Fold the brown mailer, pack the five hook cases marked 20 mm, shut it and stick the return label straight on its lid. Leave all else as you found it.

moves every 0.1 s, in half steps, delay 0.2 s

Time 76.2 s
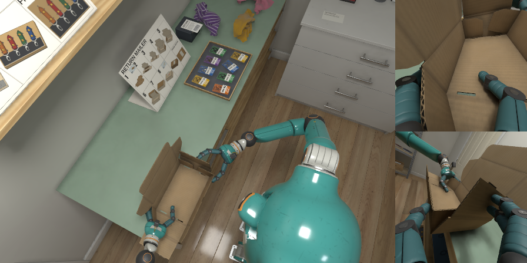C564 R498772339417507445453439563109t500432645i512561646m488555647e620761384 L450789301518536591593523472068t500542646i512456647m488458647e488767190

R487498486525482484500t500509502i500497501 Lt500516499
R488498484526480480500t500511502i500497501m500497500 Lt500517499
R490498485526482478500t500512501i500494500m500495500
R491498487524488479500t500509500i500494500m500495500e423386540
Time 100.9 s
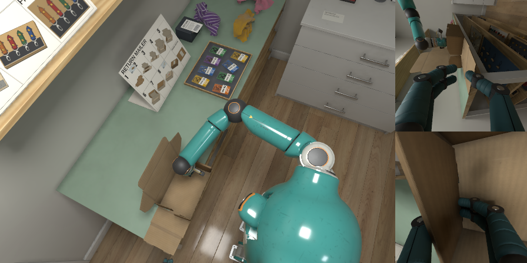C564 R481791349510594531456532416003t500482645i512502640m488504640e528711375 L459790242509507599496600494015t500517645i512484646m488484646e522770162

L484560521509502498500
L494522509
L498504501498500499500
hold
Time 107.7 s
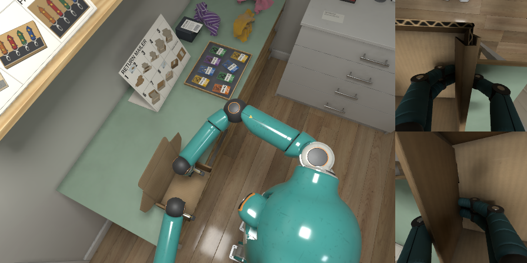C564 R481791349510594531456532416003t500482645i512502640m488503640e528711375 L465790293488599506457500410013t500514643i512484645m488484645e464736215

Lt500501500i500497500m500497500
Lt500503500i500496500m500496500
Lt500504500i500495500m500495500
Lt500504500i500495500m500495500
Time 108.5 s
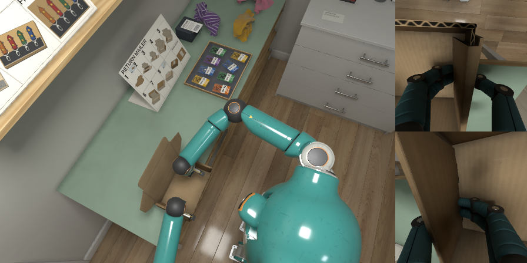C564 R481791349510595531456532416003t500482645i512502640m488503640e528711375 L465790293488599506457500410026t500520644i512477645m488478646e464736215

Li500495501m500500501
L498504501t500501500i500495501m500501500
Lt500497500i500497501m500503500
L499504504t500499499i500499500m500502499
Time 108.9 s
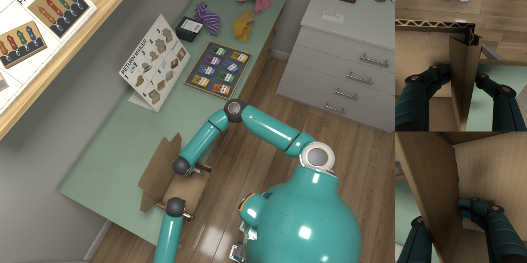C564 R481791349510595531456532416003t500482645i512502640m488503640e528711375 L465790293488599506457500410037t500526646i512472646m488473647e464736215

L499502504t500493498i500505499m500507498
L499502504t500487496i500510498m500512497
L498502501t500481493i500516496m500517495
Lt500482493i500515496m500516495
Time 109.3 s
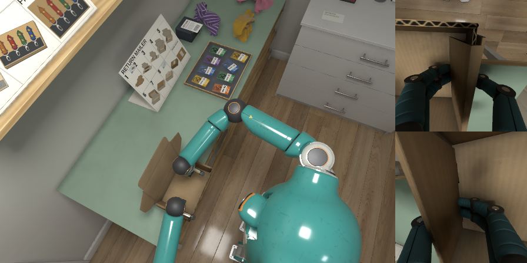C564 R481791349510595531456532416003t500482645i512502640m488503640e528711375 L465790294488599506457500410030t500522644i512474646m488476646e464736216

Lt500481492i500513496m500514496
L499500504t500482493i500511497
L499500502
L501500504t500483492i500507498m500509497
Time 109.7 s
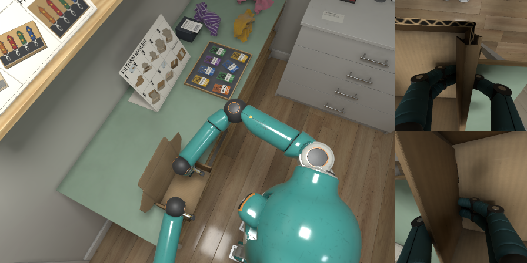C564 R481791349510594531456532416003t500482645i512502640m488503640e528711375 L464790293488599505457500410010t500514642i512486643m488487644e464736215

Lt500483492i500507498
Lt500483492i500507498m500509497
hold
hold
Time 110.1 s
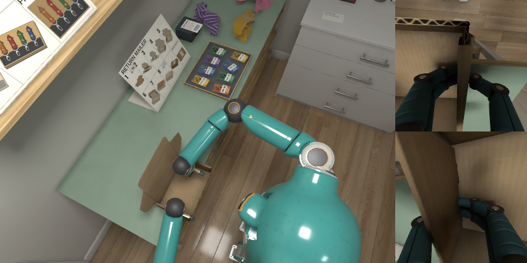C564 R481791349510594531456532416003t500482645i512502640m488503640e528711375 L464790292488599505457500410004t500511643i512490643m488490644e464736215

Li500508497m500509497
hold
Lt500482491
hold
R502516501 Lm500508497
R501508502 L500502508
R501506521 L501500529
R500506546 L500500556
R499506560t500522489i500497499 L500500570
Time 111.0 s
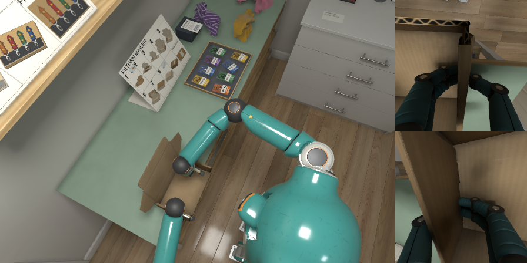C564 R481791350511595531456532416003t500483645i512504641m488505641e528711376 L464790293488599505457500410004t500511643i512490643m488490644e464736215

R498508564 L500498572502502499500
R498506562 L500498570
R499506560 L500498570
R497506559500502500500 L500498570
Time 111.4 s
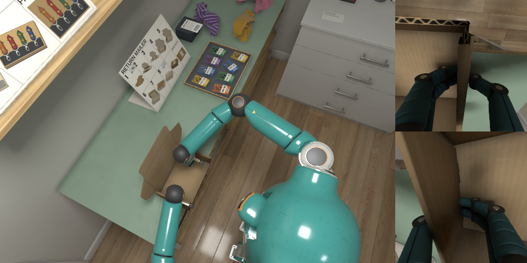C564 R481791365511594531456533416004t500484645i512504641m488505641e534710382 L464790308489599505457500410004t500511643i512490644m488490644e464736230

R497506559e515496512 L500498570
R497506559 L500498570
R496506561 L502498571
R497506559 L502500571502502501500
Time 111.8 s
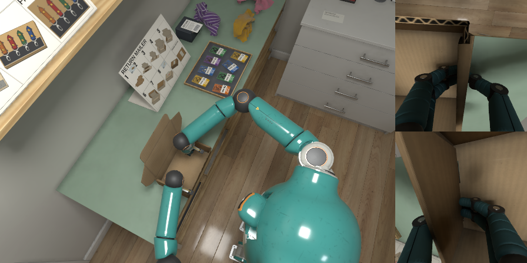C564 R481790376511594531455532417004t500484645i512504641m488505641e537709385 L463790320489599505457500410004t500511643i512490644m488490644e467735240

R497506559 L502498571
R497506559m500494498 L502498571
R497506557 L503498569
R498506539 L504498549
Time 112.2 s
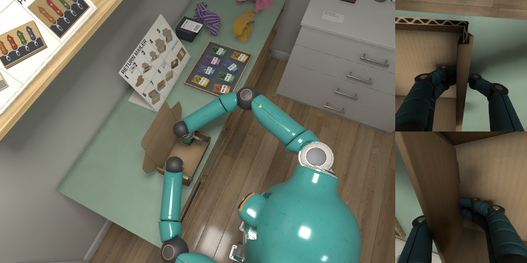C564 R480790392511594531455532417004t500484645i512504641m488505641e542710389 L462790335488599505456500410004t500511643i512490644m488490644e473732257

L504498524
hold
R499506496501502498500 L502498507
hold
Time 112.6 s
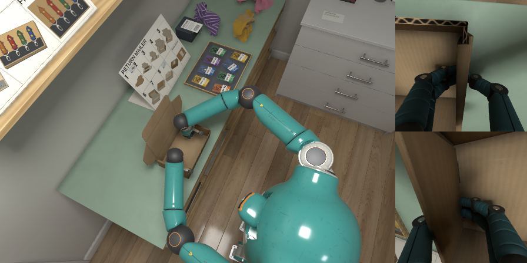C564 R480790397511594531455532417004t500484645i512504641m488505641e543710389 L463789340488599505456500410004t500511643i512490644m488490645e476731263

hold
L502506507
L502514507
L504518507
